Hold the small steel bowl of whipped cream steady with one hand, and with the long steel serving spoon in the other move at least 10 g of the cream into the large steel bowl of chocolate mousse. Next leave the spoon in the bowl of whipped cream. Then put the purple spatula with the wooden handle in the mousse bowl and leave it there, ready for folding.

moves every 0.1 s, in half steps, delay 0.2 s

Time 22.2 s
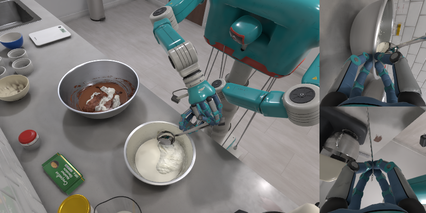C548 R550620347549566444586474544000t500493622i506500622m500506622r493500622e512593448 L533655365434537435531434431007t500513622i507500623m500493623r487500622e610600350

R501546494497514496500t499527477i461502457m498465468r537502462
R503546490498508499500t499527477i461502457m498465468r537503462
R500538482499504506500t499527477i461502457m498466468r537503462
R497526474498502513500t499527477i461502457m498466468r537503462
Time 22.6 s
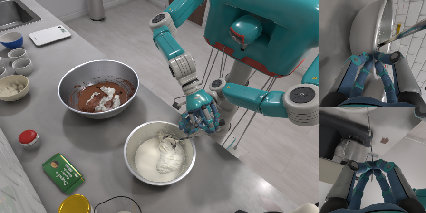C548 R549629345545561435589468532000t500493622i506500622m500506622r493500622e512600451 L533655365434537435531434431007t500513622i507500623m500493623r487500622e610600350

R495520469499500515500t499527477i461502456m498465466r537503462 Lt500494497i486499491m500514492r511500494
R494518466497500516500t499527477i461502456m498465467r536503464 Lt500493497i485499491m500515491r512499494
R490516466494504517500t499527477i461502456m498465467r536503463
R486516469489506517500t499527477i461502456m498465467r536503463 Li484499490
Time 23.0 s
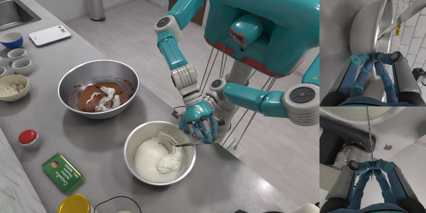C548 R549636340539564434592475531000t500493621i506500622m500507622r493500622e517601447 L533655365434537435531434431007t500513622i507500623m500493623r487500622e610600350

R486516471485508517500t499527477i461502456m498465467r536503463 Li485499491r512499494
R484514470483510516500t499527477i461502456m497465467r536503462
R483510471481512515500t499527477i461502456m498465465r537503462
R484504474477516515500t499527477i461502456m497466467r536503462
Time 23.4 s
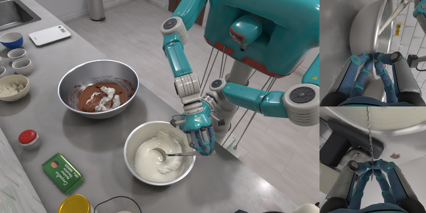C548 R545640332528563428595489528000t500493621i506500622m500506622r493500622e523600443 L533655365434537435531434431007t500513622i507500623m500492623r487500622e610600350

R488498479477516515500t499527477i461502456m497466467r536503464
R493490483481514515500t499527477i461502456m497465467r536503464 Li485499491m501515491r512499494
R499482488488510516500t499527478i461502456m497465466r536503465 Li485499491m501515491r512499494
R509472495494504517500t499527478i461502456m497465466r536503465 Li484499491m501516491r512499494
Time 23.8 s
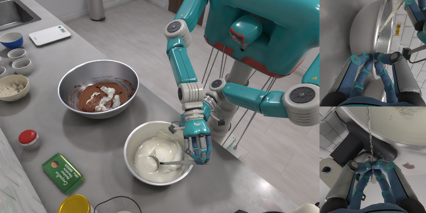C548 R542642327515554417598502519000t500493621i506500622m500506622r493500622e527603442 L533655365434537435531434431007t500512622i507500623m500492623r487500622e610600350

R514462507500502518500t499527478i461502456m497465467r536503465 Li484499491m501516491r512499494
R514452518503500517500t499527478i461503456m497465467r536503465 Li484499490m501516490r512499493
R514442531506498514500t499527477i461503455m497465466r536503464 Li484498490m501516490r512499494
R513434542508498515500t499527478i461503456m497465466r536503465 Li484498490m501516490r512498494
